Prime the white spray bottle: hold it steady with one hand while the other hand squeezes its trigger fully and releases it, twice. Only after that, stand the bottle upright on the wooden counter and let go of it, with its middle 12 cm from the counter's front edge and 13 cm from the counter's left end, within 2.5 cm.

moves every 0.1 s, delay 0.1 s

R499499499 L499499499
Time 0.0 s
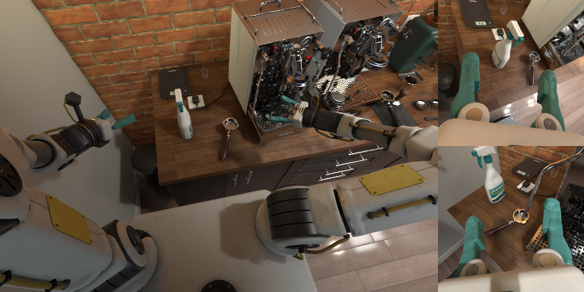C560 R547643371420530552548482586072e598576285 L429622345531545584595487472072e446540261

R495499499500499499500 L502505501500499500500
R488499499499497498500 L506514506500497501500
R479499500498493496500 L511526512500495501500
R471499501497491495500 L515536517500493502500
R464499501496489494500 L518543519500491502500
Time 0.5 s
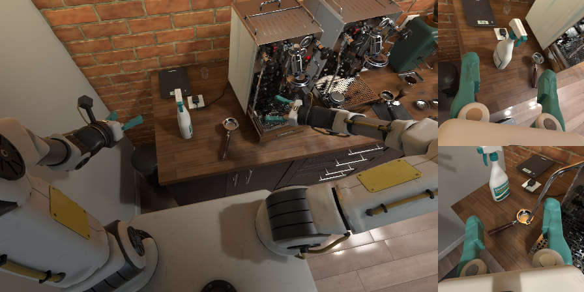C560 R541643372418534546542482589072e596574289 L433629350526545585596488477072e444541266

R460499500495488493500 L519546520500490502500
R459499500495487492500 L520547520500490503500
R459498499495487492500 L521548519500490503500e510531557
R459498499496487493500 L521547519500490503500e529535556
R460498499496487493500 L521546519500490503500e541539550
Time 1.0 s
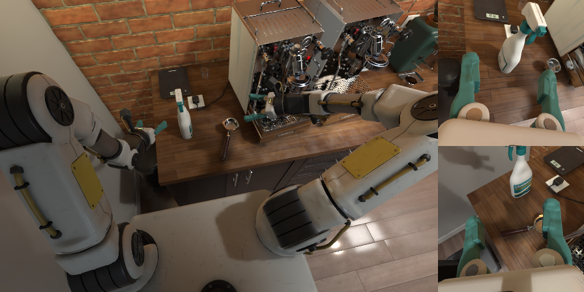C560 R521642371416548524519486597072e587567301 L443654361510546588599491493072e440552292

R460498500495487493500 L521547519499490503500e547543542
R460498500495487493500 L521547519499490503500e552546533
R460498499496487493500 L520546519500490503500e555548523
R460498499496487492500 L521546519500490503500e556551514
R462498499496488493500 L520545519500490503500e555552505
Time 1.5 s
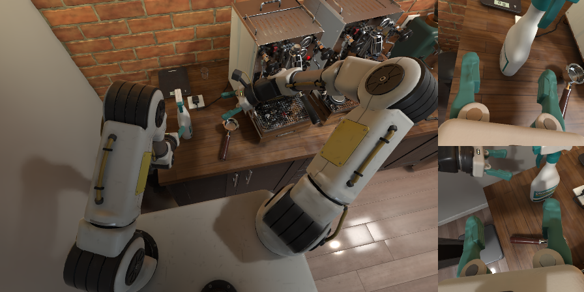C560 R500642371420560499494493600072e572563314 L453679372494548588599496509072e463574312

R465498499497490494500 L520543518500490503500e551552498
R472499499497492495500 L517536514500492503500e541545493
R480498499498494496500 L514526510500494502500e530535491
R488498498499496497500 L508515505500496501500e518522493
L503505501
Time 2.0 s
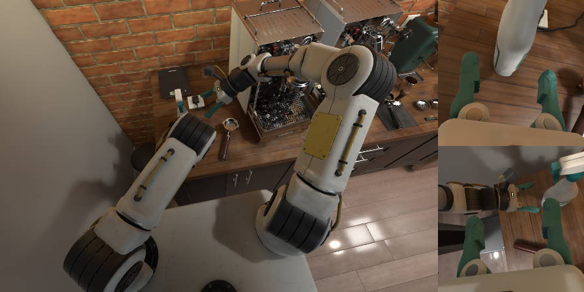C560 R485642371427567484478500598072e558564322 L462698380480547586597500522072e485598312

hold
hold
R499500499
hold
hold
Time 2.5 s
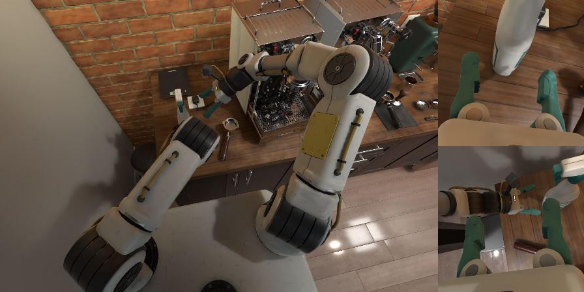C560 R485642371428567483477500597072e557564323 L462698381479547586597500524072e487600311

R499498498 L499498499
hold
hold
hold
L498502504503500500500e505512498
L496506511507500501500e510525495
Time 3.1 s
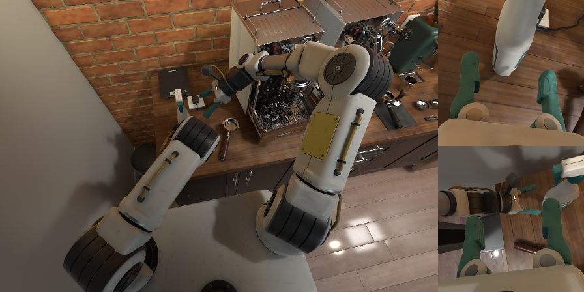C560 R485642371428567483477500597072e557564323 L462698381479547586597500524072e487600311

Re499502501 L495510519510500502500e510539494
L494512524512500503500e506548493
L494511526513500503500e500548493
R498500498 L494509524511500502500e492540497
L495507520507500501500e490531499
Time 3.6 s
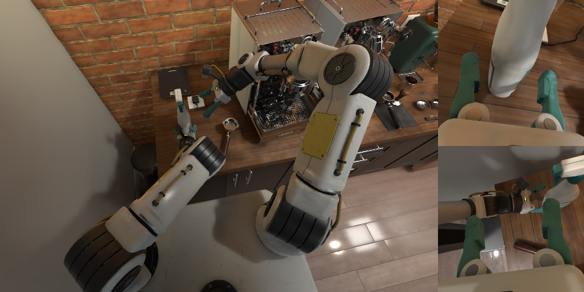C560 R485642371428567483477500597072e557564323 L459703391477532592597500524072e490619309

L495505517e492522498
L496504515
L497503513
L497501507
L498499502
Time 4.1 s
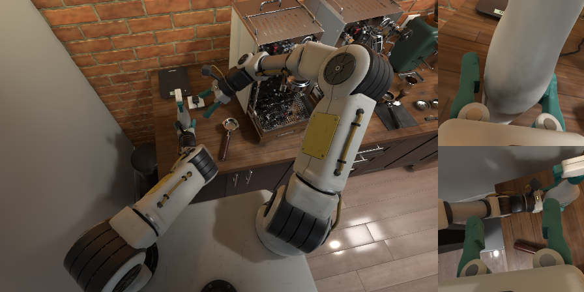C560 R485642371428567483477500597072e557564323 L457707401477526594597500524072e485630308

L499499499
L500499499500500500466
hold
hold
hold
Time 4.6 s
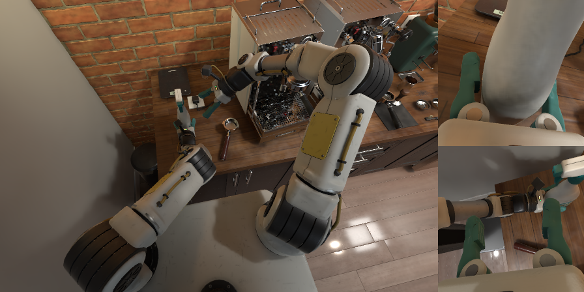C560 R485642371428567483477500597072e557564323 L457707402477526594597500524064e485630309

hold
hold
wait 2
L499489497
L499480493
L499473482
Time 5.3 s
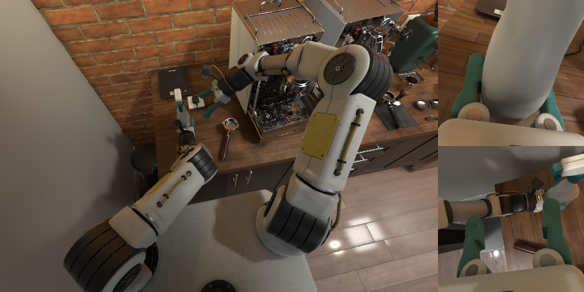C560 R485642371428567483477500597072e557564323 L457705401477527594597500524059e486629308

R500498497 L499474468
L500481458
R499499497 L499490454
R492505497 L498495455501500500500
R485512496 L498496459
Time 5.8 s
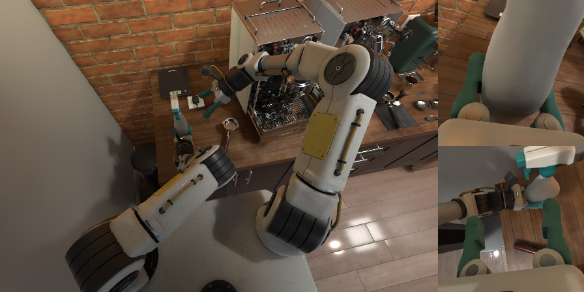C560 R484642370428567483477500597072e557564323 L457697382477526594597500523059e497617304

R477520494 L498496468
R473523493 L498497477
R476520494 L499497488
R483514495
R491507496
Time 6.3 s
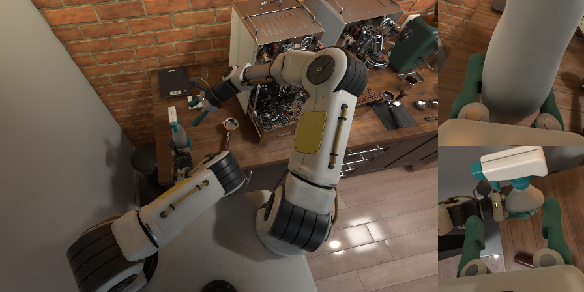C560 R473652368428567483477500597072e553570329 L458697370478526594597500523059e502615299

hold
hold
L499497498501501500500
hold
hold
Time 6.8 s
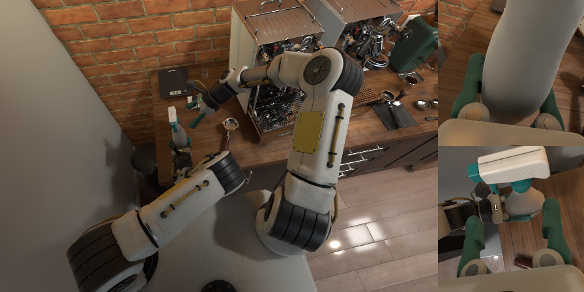C560 R472653368428567483477500597072e552571330 L457697370478526594597500523059e502615299

hold
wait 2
R500498498 L501498498
hold
hold
L499497498
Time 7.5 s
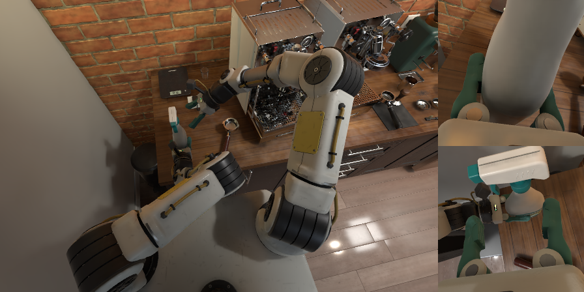C560 R472653368428567483477500597072e552571329 L458697370478526594597500523059e502616298

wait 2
R492506497
R485513496499501500500
R478518495
R476520495499501499500
R478519494
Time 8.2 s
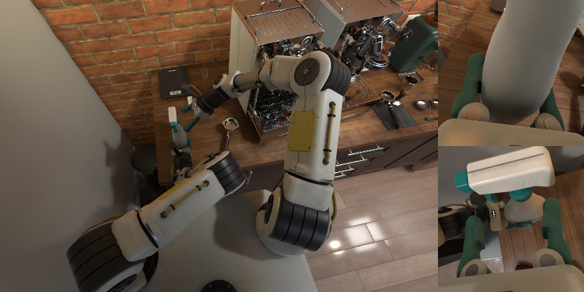C560 R466659366428567482478502598072e549574332 L458697370478526594597500523059e502616298

R482515494500500500500
R485512494
R488510495501500500462
R493506496
R497501497502500500500
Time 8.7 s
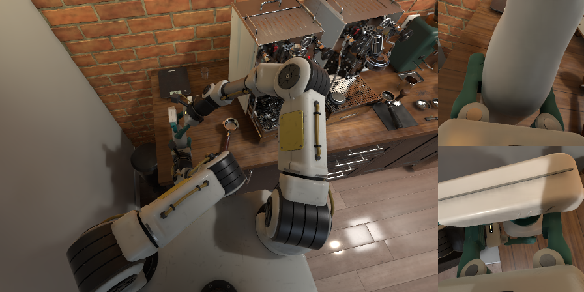C560 R458667364428567482478502598072e543581336 L458697370478526594597500523059e502616298

R499499498502500501500
R498499498
L500498500499499501500
R499499498
L500498500
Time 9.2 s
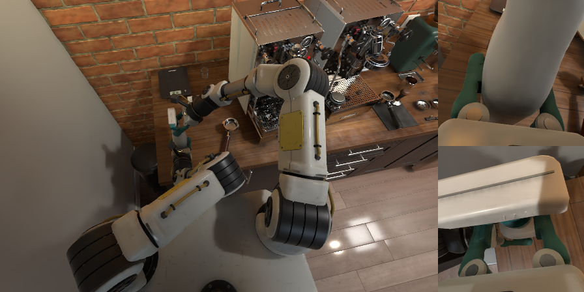C560 R457667365427567484477499597048e543582337 L458697369479525595598499522059e502616298

R499499497
hold
R499499496499501499520
R499499495
R499499494
R499499493
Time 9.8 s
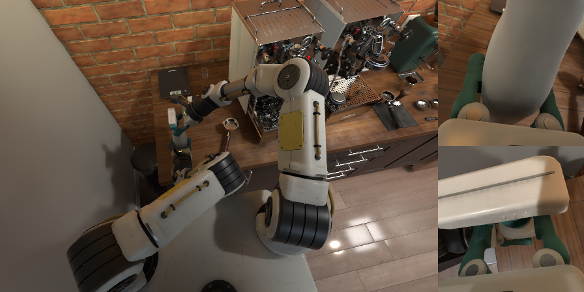C560 R457667365428567484478499597048e543581336 L458697369479525595598498522059e502616298

R500499493499501500524
hold
hold
hold
R499499499500500500462
hold
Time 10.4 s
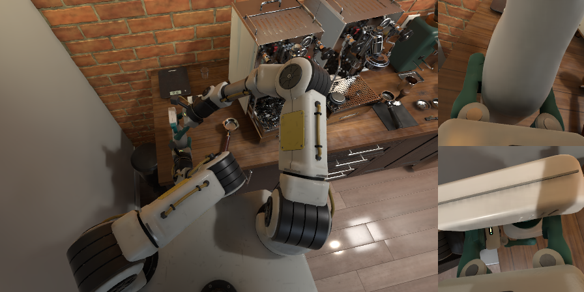C560 R458667364427567484479500598072e543581336 L458697370478526594597500523059e502616298

R499499500
R499499501
R499499501
hold
hold
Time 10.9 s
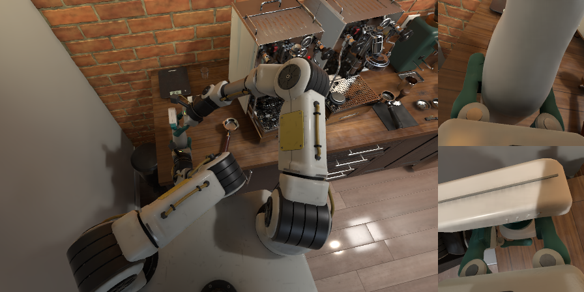C560 R457667365427567485478499598050e543581336 L458697369479525594597499522059e503616298

hold
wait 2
R499499495498500500519
R500499494
R500499493
R500499495499500499513
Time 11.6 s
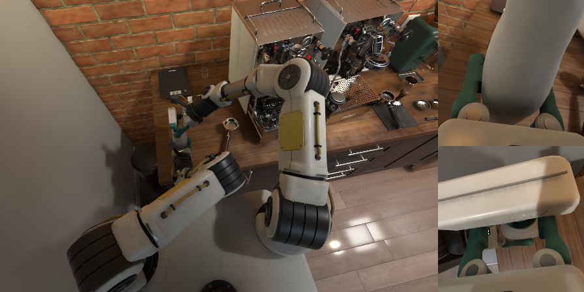C560 R457667365427567484478500598068e543582336 L458697370478526594597499523059e503616298

R500499496500500499500
R500498497
R505494499
R511489500
R518483502
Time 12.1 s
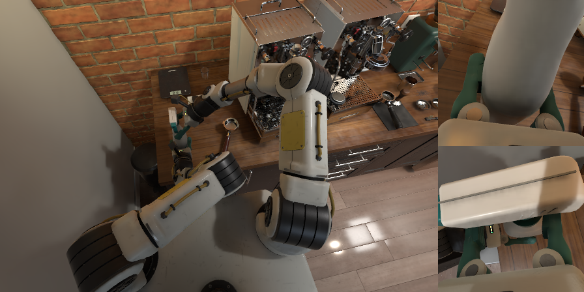C560 R459666364428567484478500598072e544580336 L458697370478526594597500523059e503616298

R522478502 L500499498
R528473504 L500508498
R531470505e520483486 L499517498
R531470505e518484485 L499518498e490514507
R528473505 L500515498e490510508
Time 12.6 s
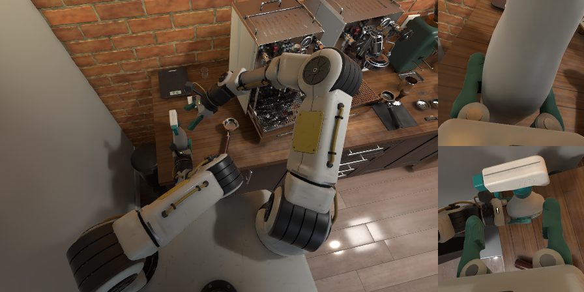C560 R472653367428567484479500598072e552571330 L457702370478525594597500523059e501619299

R521478503 L500511498e491508507
R514485501 L499508498e493504506
R507492499
R502496499 L499501498
hold
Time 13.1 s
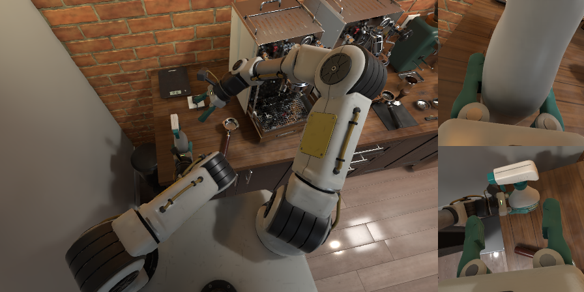C560 R481645369428567484478500598072e556565325 L457706370478525594597500523059e497623302

hold
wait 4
R498499500
hold
hold
hold
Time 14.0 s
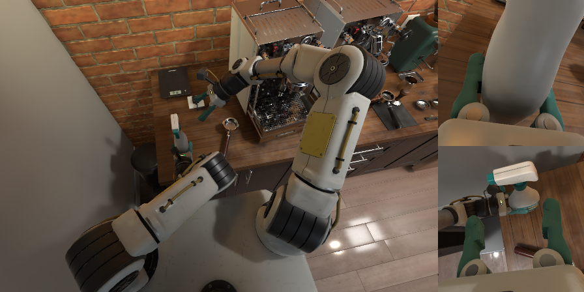C560 R481645370428567484478500598072e556566325 L457706370478525594597500523059e497623302

L499501499499500499510
L499500499499500499513
hold
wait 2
L500499497
L501496490
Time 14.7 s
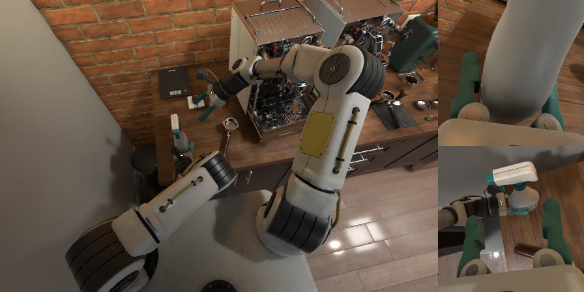C560 R481645370428567484478500598072e556566325 L457707370478526594597500523072e497622302

L503493480498500500500
L506489469494500499500
L508485461489500498500
L509478457486500497500
L508473457485500497500
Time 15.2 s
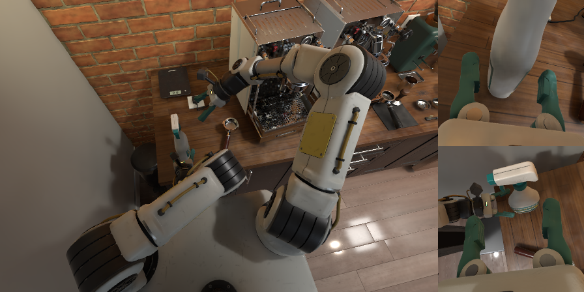C560 R481645370428567484478500598072e556566325 L461701356479537591597500523072e502614299

L507469460485499497500
L506468465486499497500
L504474473488500497500
L502481481492500498500
L501490490496500499500
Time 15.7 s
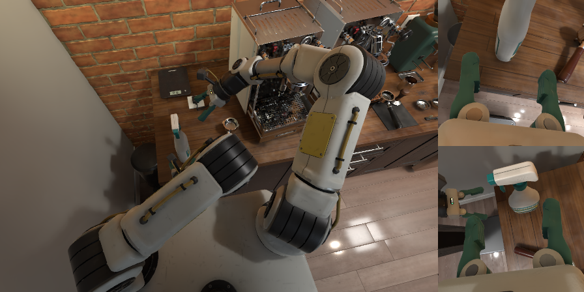C560 R481645370428567484478500598072e556566325 L465687339482558579597500523072e504586292

hold
hold
hold
hold
hold
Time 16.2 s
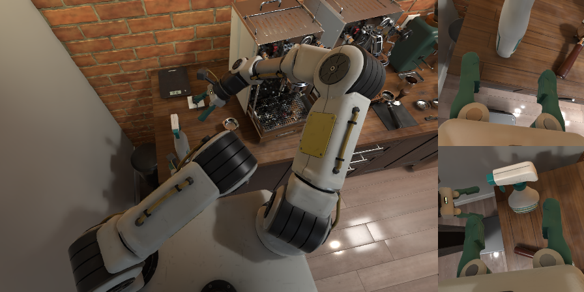C560 R481645370428567484478500598072e556566325 L465686338482560578597500523072e503582290

hold
hold
hold
hold
hold
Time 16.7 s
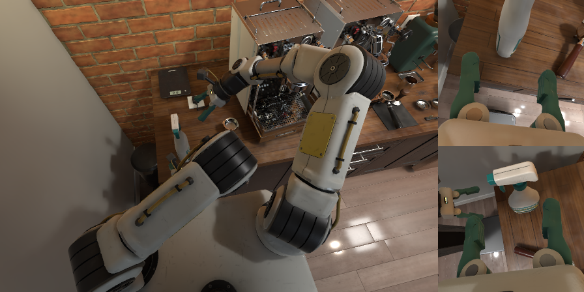C560 R481645370428567484478500598072e556566325 L465686338482560578597500523072e503582291

done
